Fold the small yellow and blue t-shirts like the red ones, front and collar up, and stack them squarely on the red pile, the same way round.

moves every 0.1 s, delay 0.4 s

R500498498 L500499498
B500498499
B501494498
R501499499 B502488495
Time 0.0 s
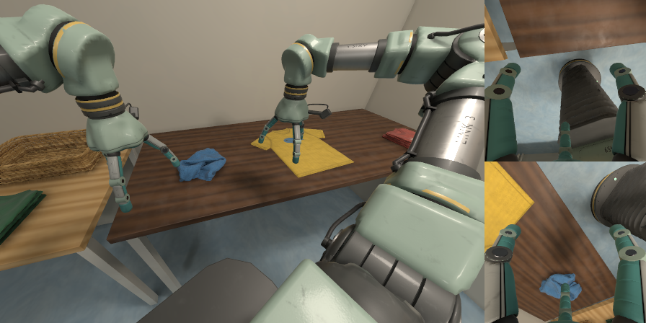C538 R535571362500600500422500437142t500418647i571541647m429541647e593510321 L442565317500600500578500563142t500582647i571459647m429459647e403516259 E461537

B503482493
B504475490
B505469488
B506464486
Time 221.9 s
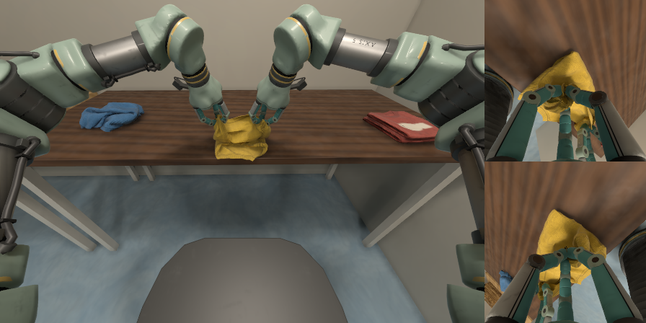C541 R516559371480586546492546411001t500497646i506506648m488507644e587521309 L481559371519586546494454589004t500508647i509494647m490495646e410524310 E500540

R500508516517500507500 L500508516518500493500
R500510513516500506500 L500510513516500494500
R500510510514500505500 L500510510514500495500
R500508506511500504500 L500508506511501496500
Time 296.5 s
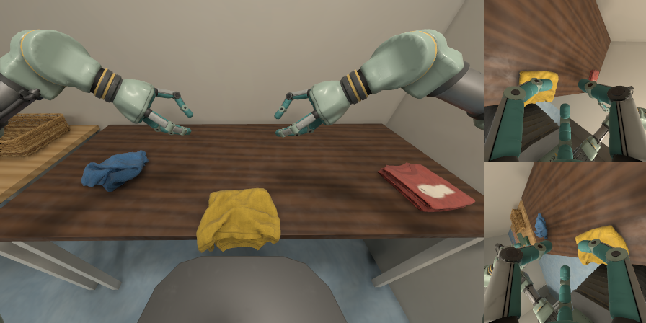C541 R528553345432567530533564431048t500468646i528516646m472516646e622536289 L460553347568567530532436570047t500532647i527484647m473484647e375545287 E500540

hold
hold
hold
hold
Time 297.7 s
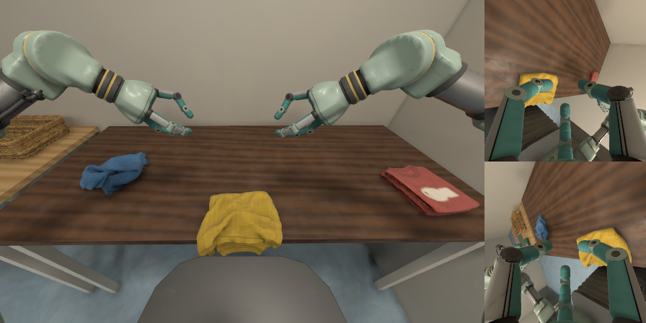C540 R528553346433568530532563429044t500470646i526515646m474515646e622536290 L461553348567568531531437572043t500530647i525485647m475485646e375545288 E500540

R496515498486515497500i502501501 L509514496487485503500i502499501m498499501
R497514498486515497500 L508514496486485503500
R496514498486515497500 L508514496486486503500
R496514498486515497500 L508514496486485503500
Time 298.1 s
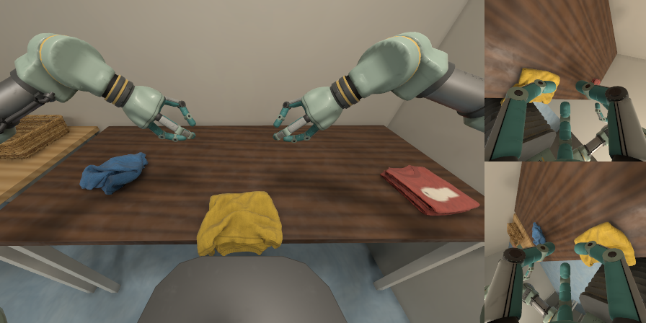C541 R526558346440574530523552417038t500472646i523513645m477513646e619534292 L463558347561574530522449583038t500528646i523487646m477486646e377543290 E500540

R496514498486515497500 L508514496486486503500
R496514498486514497500 L507513496486485504500
R496513498487514497500 L507513496486486504500
R497513498487514497500 L507513496487485503500
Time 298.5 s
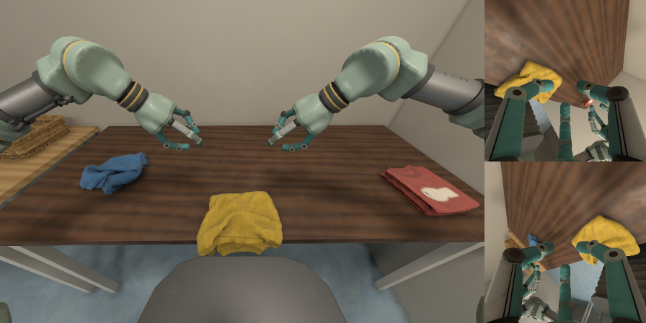C541 R525564345448581526506534406042t500471647i525514646m475514647e615532296 L466564346552581526506466594042t500529646i525486647m475486647e381541295 E500540

R497513498486515497500 L507513497487485503500
R497513498486515497500 L507513497487485503500
R496512498486515497500 L507513497486486503500
R496512498486515496500 L506512497486486503500
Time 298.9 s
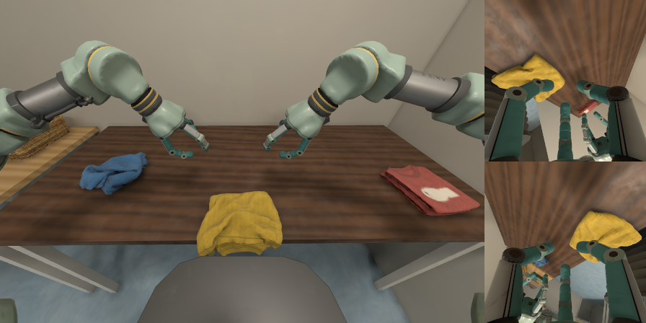C541 R524569345454586521493520402042t500471647i525514646m475514647e611531298 L468569345545587521492480598042t500529646i525486647m475485647e385540298 E500540

R497512498486515496500 L506512497486486503500
R497512498486514497500 L506512497486485503500
R497512498487514497500 L506512497486485503500
R497512499487514497500 L505512497487485503500
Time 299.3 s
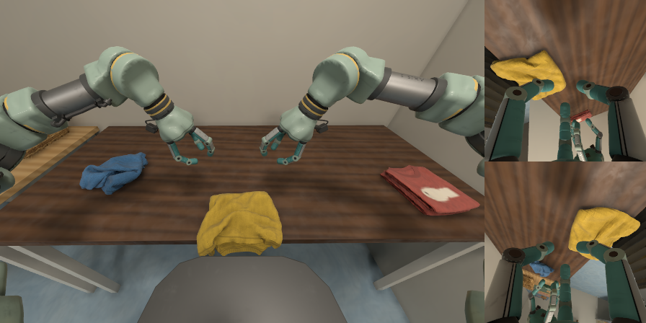C541 R523575344461591513473502404042t500471647i525514646m475514647e606531302 L470575344538592513473497596042t500529646i525486647m475485647e390540302 E500540

R497511499487515497500 L505512497487486503500
R497511499486515497500 L504511497487486503500
R497512499486515497500 L505512497487485504500
R496519498489513494500 L507518497489485506500
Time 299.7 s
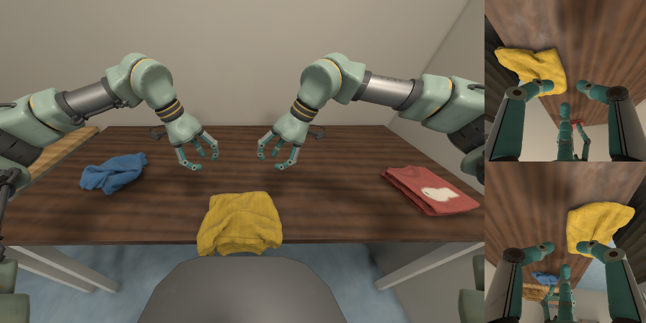C541 R522579343467594504457488411042t500471647i525514646m475514647e601531306 L472579343533594503457512589042t500529646i525486647m475485647e395540306 E500540

R494526497493512492500 L509526495492484508500
R493531497495511490500 L511531495494484510500
R492532497495511489500 L511532494495484511500
R492530497495511488500 L510530495495484511500
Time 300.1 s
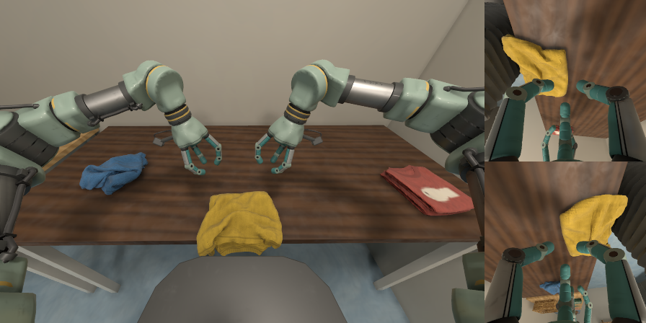C541 R521584343470595493441476423042t500471647i525514646m475514647e597533309 L473584342530595494441523577042t500529646i525486647m475485647e399542309 E500540

R493528497496510488500 L509528495495484511500
R494524497497509490500 L507524496495485510500
R495520498497508491500e480503508 L505520497496487508500
R497514498497507493500 L503514497497490506500
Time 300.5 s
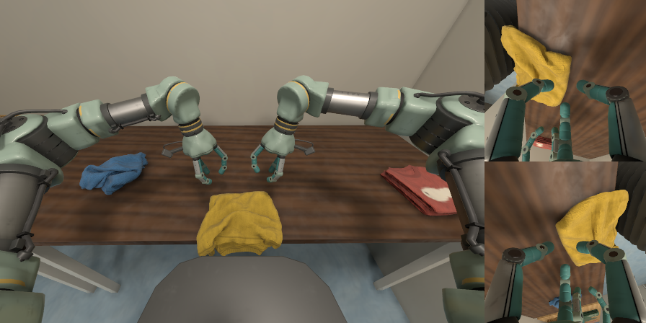C541 R519595343480598490429479433042t500471647i525514646m475514647e590536313 L477595341520598491425521563042t500529646i525486647m475486647e405545312 E500540

R497509499498505495500 L502509498498493505500
L501505498
hold
hold
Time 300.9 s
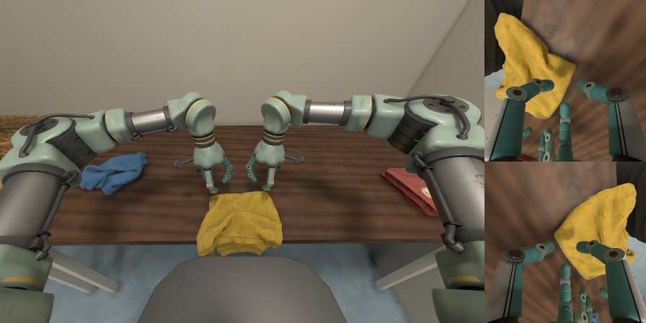C541 R517604342491599487420485442042t500471647i525514646m475514647e583537316 L479603339511599488413515548042t500529646i525486647m475486647e410548315 E500540

hold
R500502499 L500501499
R500506500 L500504499
R499510500 L500509500
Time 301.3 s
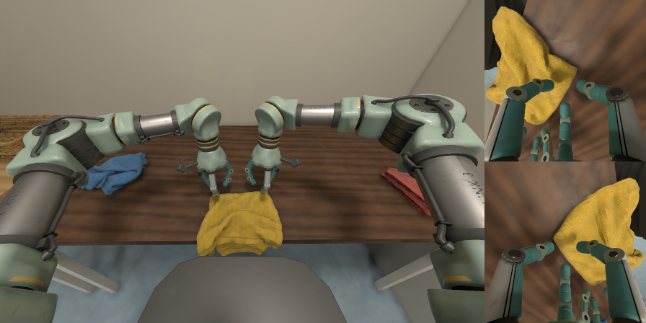C541 R517606342494599486417487445042t500471647i525514646m475514647e581537316 L479606339508599487411513543042t500529646i525486647m475486647e412548316 E500540

R499513501 L500513500
R499515501 L500516500
R499517501 L500517500
R499518501 L500518500
R499518500 L500518499
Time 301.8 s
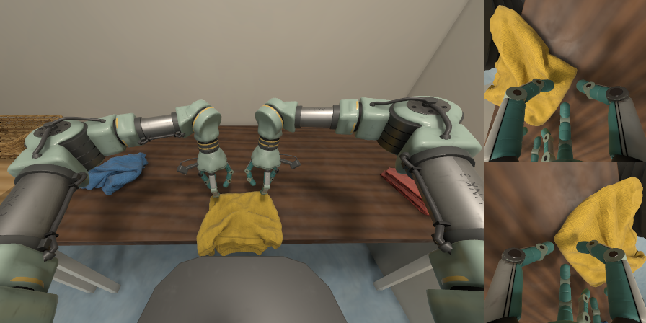C541 R517608342494599486417487445042t500471647i525514646m475514647e581539317 L479608339508599487411513544042t500529646i525486647m475486647e412550316 E500540

R500517500 L500517499
R500514499 L500514499
R500510499 L500510499
R500507499 L500507499
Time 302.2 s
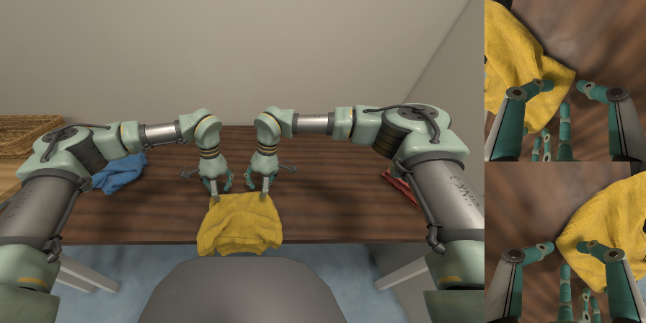C541 R516614343494599486417487445042t500471647i525514646m475514647e580543318 L479614340508599487411513544042t500529646i525486647m475486647e412554316 E500540

hold
hold
hold
R500500498t500501500i499500500m501499500 L500500498t500499500i499500500m502501500
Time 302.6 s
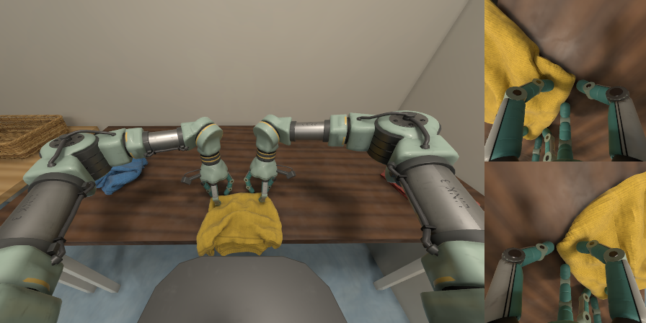C541 R516619343494599486417487445042t500471647i525514646m475514647e580546318 L479619340508599487411513543042t500529646i525486647m475486647e412557316 E500540

R500500497t500505500i496498500m504498500 L500500497t500496500i496502500m504503500
R500500496 L500500496m504503500
R501500496t500504500i497498500m504498500 Lt500496501m505503500
R501500496t500504500i496498500m504497500 L501500497t500496501i496502501m505502500
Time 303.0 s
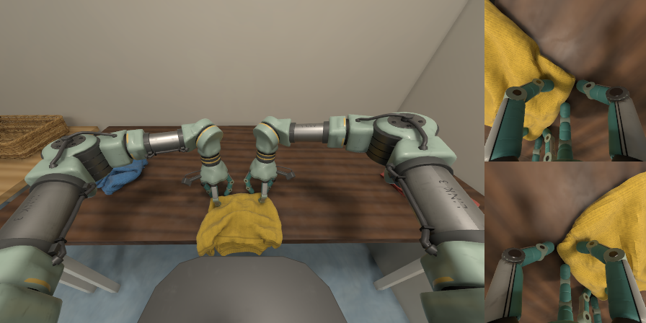C541 R516620343494599486417487445041t500472646i525514646m475514647e580546319 L479620340508599486411513543041t500529646i525486646m475486647e412557316 E500540

R501499496t500504500m504497500 L501500496t500495500m505502499
R500499496t500504500i497498500m505497500 Lt500494499i496502500m505503499
R500499496t500504500i497498500m505498499 L500500496t500494500i495503500m505503500
R500500496t500504500i497498500m505497499 L500500496t500495500
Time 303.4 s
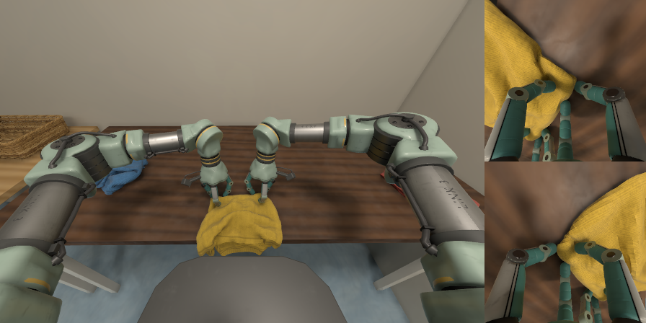C541 R516620343494599486417487445032t500477646i521513646m479512647e580546318 L479620339508599486411513543032t500524647i522487646m480489647e411557316 E500540

R501499496t500504500i497498500m505498499 L500500496t500495500i495502500m505502500
R501499496t500505500i497498500m504498500 L500501496t500494500i495503500m506503500
R500499496t500505500i497498500m504498500 L500501496t500495500i495503500m507503499
R500500496t500505500i497498500m504498500 L500501496t500494500i499500500m507503499
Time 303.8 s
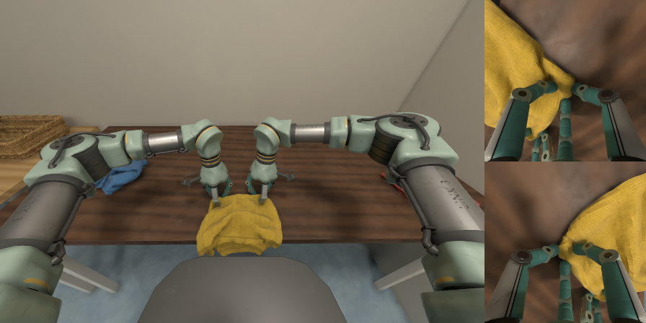C541 R516620342494599486417487445022t500482646i518511646m484509646e581546318 L479619338508599486411513544022t500517647i519490647m484491647e411557316 E500540

R500500496t500505500i497498501m505497500 L500501496t500494499i499500499m508504498
R501500496t500505500i496497501m505497500 L500501495t500493499m504501498
R501500496t500506500i496497500m506497499 L500501495t500493499
R501500496t500506499i494496499m507496498 L500501495t500492496i490506496m513507494
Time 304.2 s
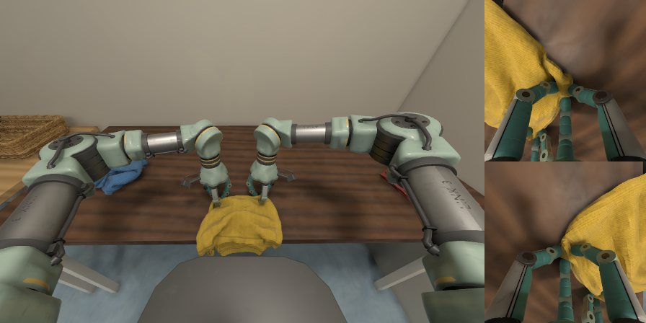C541 R516620341494599486417487445015t500487647i515509646m487507647e581546318 L479619337508599487411513543015t500512648i517491648m486493648e411557316 E500540

R501500496t500507499i498498499m508496498 L500501496t500481487i475515485m528516481
Rt500509495i489493494m512493493 L500501496t500471478i465522471m538522466
R501501497t500521487i474484482m527484480 Lt500470476i465521469m539523462
Rt500530477i463478468m538478465 Lt500470477m538523463
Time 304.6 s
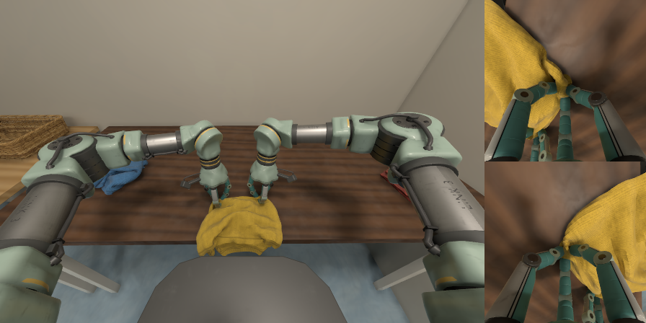C541 R516619340494599486417487445009t500491648i514509648m489506648e582546318 L479619336508599487411513544011t500508648i516490647m488493648e410558316 E500540

Rt500532475i462476464m539477461 Li467520471
hold
Rt500531476
hold
hold
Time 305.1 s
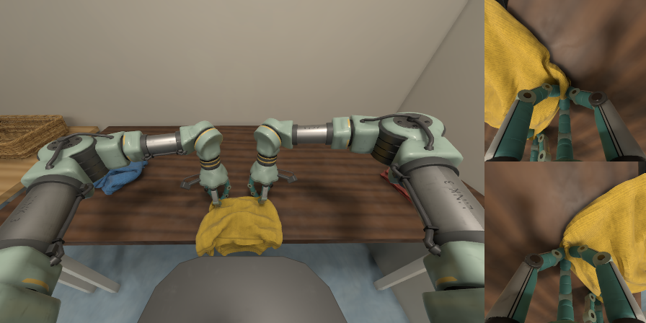C541 R516619339494599486417487445004t500494647i511508647m492505647e582546318 L479619336508599487411513543005t500506646i511492644m491493647e410558316 E500540

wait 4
R501495498 L500496498
R501490498501500500500 L500490498501500500500
R500482498 L500482498
R500475498502500500500 L500475498502500500500
R500470497502500500500 L500470498
R501467497502500500500 L500467498502499501500
R501466497503500500500 L500466498503499500500
R500466498503500501500 L500466498503500500500
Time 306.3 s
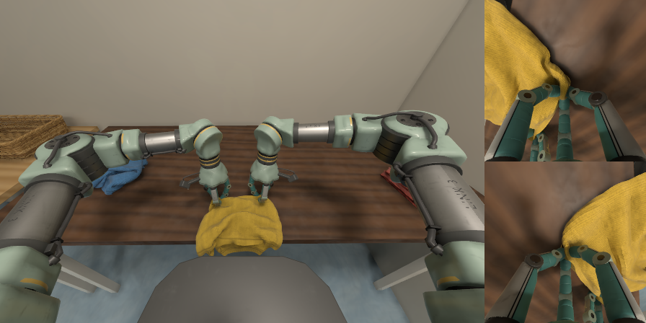C541 R516617339494599486417487445003t500494647i511508647m492505647e583544317 L479617335508599488411513544005t500506646i511492644m491493647e410556315 E500540

R500466498504500501500 L500466497503500499500
R500466497503500501500 L500466497504500499500
R500466497504500501500 L500466498504500499500
R500466497504500502500 L500466498504500499500
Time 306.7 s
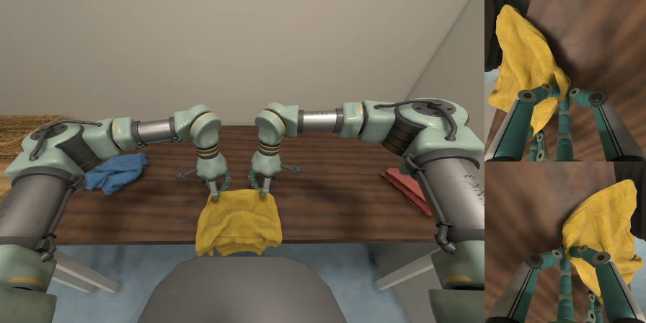C541 R516605338493599490417489445003t500494647i511508647m492505647e584536315 L479605335508599491411511543004t500506646i511492644m491493647e409548315 E500540

R501466497 L500466498504500499500
R501466498503500502500 L500466497504500499500
R501466498504500501500i463477465 L500466497504500500500
R500466498504501501500 L500466498504499500500
